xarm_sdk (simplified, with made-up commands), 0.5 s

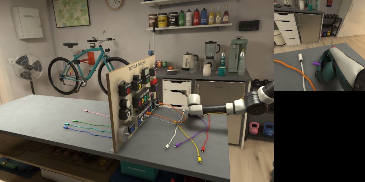R 381 -637 -4, 29 -39 -87, -80 -60 0, 1, tips 18 34 106, 19 57 108, 7 44 67, -9 40 59, -21 39 54. Base. Camera 601 616 560, 11 -95 -29, -99 -10 -5
arm.set_servo_cartesian([381.5, -636.9, -3.9, 179.9, -29.0, -52.7])
arm.set_gripper_position(6)
arm.move_thumb(17.7, 34.5, 105.7)
arm.move_index(18.8, 56.6, 107.6)
arm.move_middle(6.8, 43.7, 66.8)
arm.move_ring(-9.4, 40.1, 58.9)
arm.move_little(-21.1, 39.3, 53.8)
base.move(0.0, 0.0, 0.0)

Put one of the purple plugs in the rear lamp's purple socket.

arm.set_servo_cartesian([383.7, -634.9, 30.6, 179.5, -29.6, -52.0])
arm.set_gripper_position(0)
arm.move_thumb(18.6, 40.2, 104.1)
arm.move_index(19.5, 51.0, 105.0)
arm.move_middle(6.8, 44.8, 63.0)
arm.move_ring(-9.8, 41.5, 56.4)
arm.move_little(-21.1, 40.5, 51.4)
base.move(-0.1, -0.1, 0.0)
